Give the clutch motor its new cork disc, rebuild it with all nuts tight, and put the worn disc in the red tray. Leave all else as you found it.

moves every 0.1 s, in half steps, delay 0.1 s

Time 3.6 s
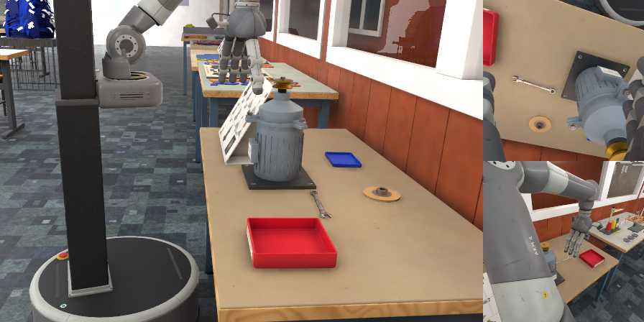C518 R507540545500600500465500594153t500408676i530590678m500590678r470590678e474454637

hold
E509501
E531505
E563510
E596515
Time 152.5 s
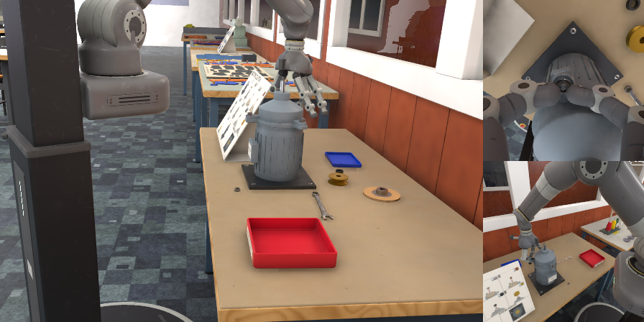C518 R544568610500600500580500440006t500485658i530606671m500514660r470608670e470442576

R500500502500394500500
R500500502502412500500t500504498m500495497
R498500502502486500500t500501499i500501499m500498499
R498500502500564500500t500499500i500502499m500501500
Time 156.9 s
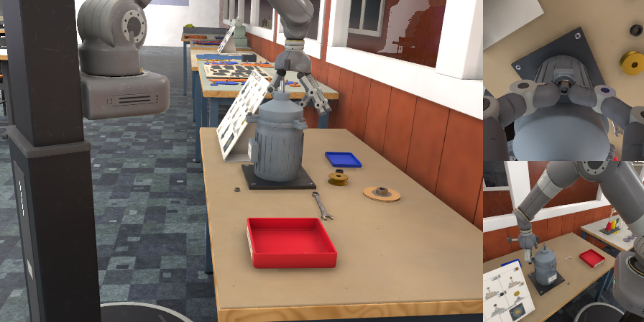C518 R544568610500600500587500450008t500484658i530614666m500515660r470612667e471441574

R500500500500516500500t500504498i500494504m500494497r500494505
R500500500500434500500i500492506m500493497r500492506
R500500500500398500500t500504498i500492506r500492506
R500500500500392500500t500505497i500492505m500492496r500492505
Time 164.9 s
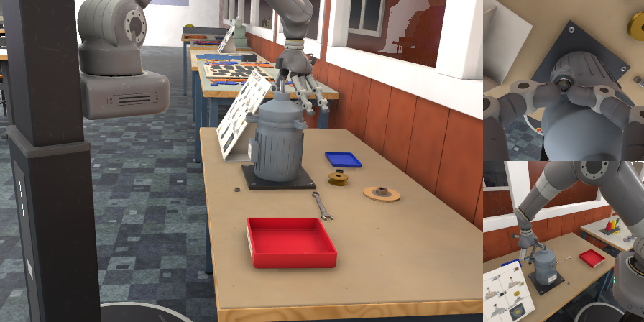C518 R543568610500600500567500426007t500484658i530618662m500515660r470617664e469442576

R502500502500392500500i500492505m500492497r500496503
R500500502500394500500i500492505r500496502
R500500502500410500500t500504498i500495503m500494497r500499501
R500500500500484500500t500501499i500502499m500498499r500502499
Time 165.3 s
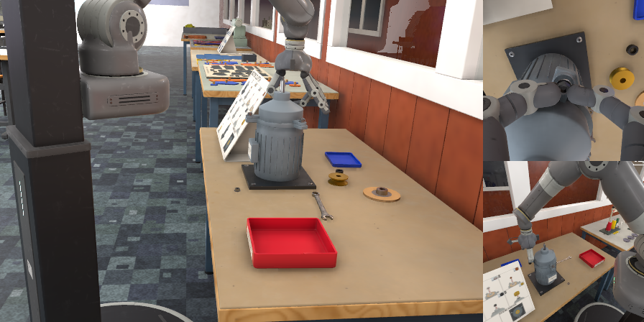C518 R544568610500600500599500486006t500485658i530610668m500514660r470611669e475440570

R498500500500564500500t500499500i500505497m500501500r500505497
R498500500500600500500
R500500500500606500500t500501500i500515489m500499500r500515488e471514535
R500502498500606500500t500503499i500511492m500495498r500512490
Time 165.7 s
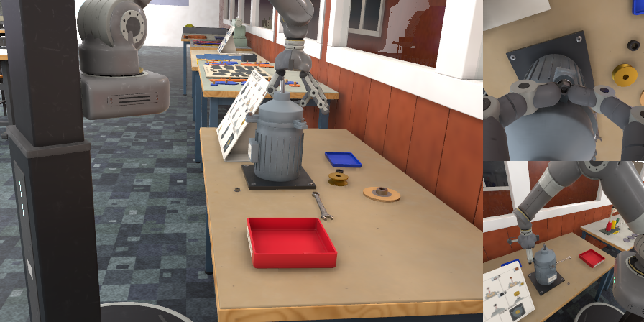C518 R544568610500600500595500469008t500484658i530611667m500515660r470611668e473440572

R500500500500592500500t500505498i500501499m500492497r500507495
R500500500500516500500t500505497i500492506m500491496r500496503
R500500500500434500500t500505497r500492506
R502500500500400500500i500492505r500492506
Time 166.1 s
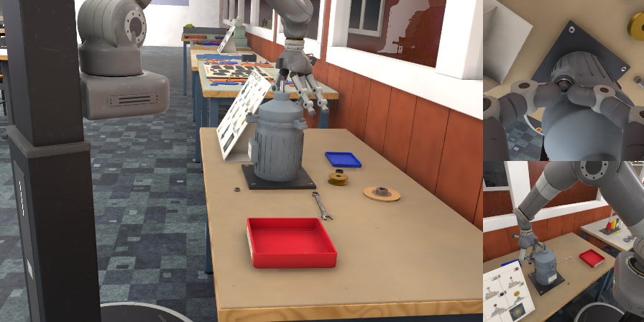C518 R543568610500600500563500422007t500485658i530618662m500515660r470620661e469443577

R502500500500394500500i500492505r500492506
R500500502500394500500i500492505r500492505
R500500502500410500500t500504498i500495503m500494497r500495503
R500500502500484500500t500501499i500501499m500498499r500501499
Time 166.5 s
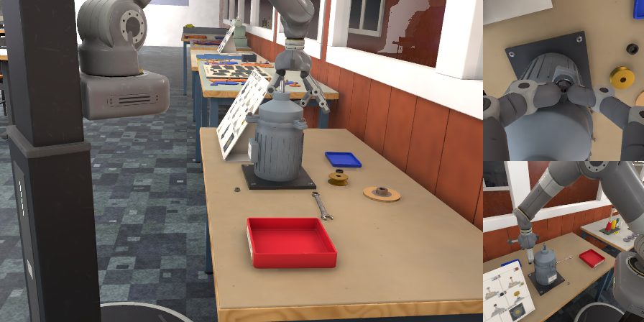C518 R544568610500600500600500496007t500485658i530607670m500514660r470610669e475440570

R500500502500562500500t500499500i500505497m500501500r500506496
R500502502500598500500
R498500500502606500500t500501500i500517488m500499500r500515488
R500500496500608500500t500503499i500513491m500495498r500510492
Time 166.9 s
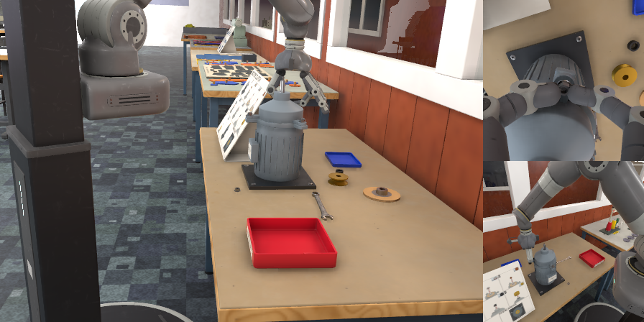C518 R544568610500600500595500470008t500484658i530609668m500515660r470612667e473441572

R500500496500594500500t500503498i500504497m500494497r500502498
R500500500500520498500t500504498i500495504m500494497r500493505
R500500500500444500500i500493505m500493497
R500498500500412500500t500505497i500492506r500492505e518490480
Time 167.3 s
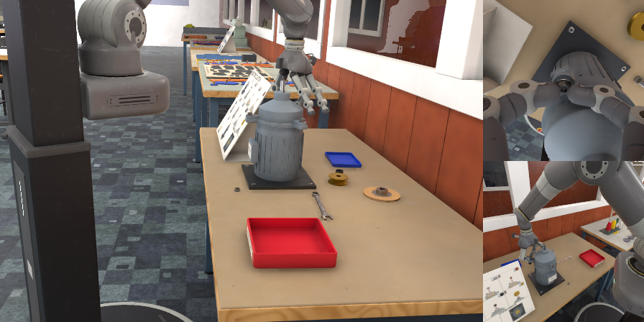C518 R544568610500600500562500422007t500484658i530619662m500514660r470619661e469442576

R500498500500408500500i500492505m500492496r500492505
R500498500500414500500i500492505r500492505
R500496500500422500500i500492505r500493504
R500496502500438500500t500505497i500492505r500493504
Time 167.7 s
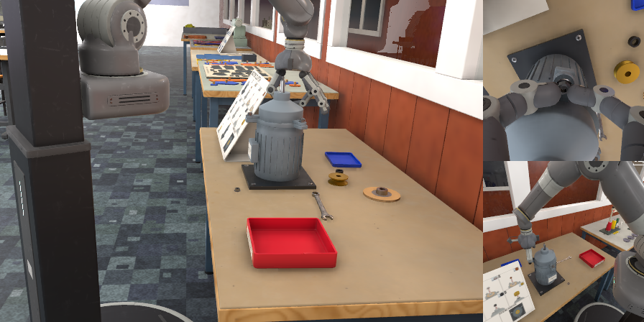C518 R544568610500600500597500475007t500485658i530610668m500514660r470609668e474440571

R500498502500458500500i500492505r500493504
R500498502500478500500
Ri500496502r500494503
Rr500494503
